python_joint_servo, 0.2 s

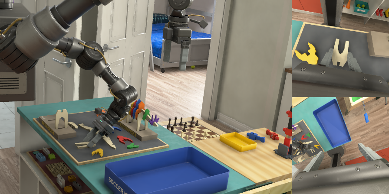R joints 136 20 -132 83 -74 45 143, 566 -263 1263, 0 0 -100, 0 -100 0, 110. L joints 72 4 -133 49 -72 48 137, 416 187 788, -68 -6 -73, -8 100 0, 45. Torso joints 815. Camera -66 -1503 1577, 38 87 -30, 92 -37 9
right.servo_j([2.380, 0.353, -2.297, 1.454, -1.300, 0.785, 2.496])
right.gripper.move(0.110)
left.servo_j([1.259, 0.066, -2.320, 0.859, -1.264, 0.833, 2.392])
left.gripper.move(0.045)
torso.move(0.815)

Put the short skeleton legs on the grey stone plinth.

left.servo_j([1.258, 0.067, -2.316, 0.861, -1.263, 0.830, 2.394])
left.gripper.move(0.034)
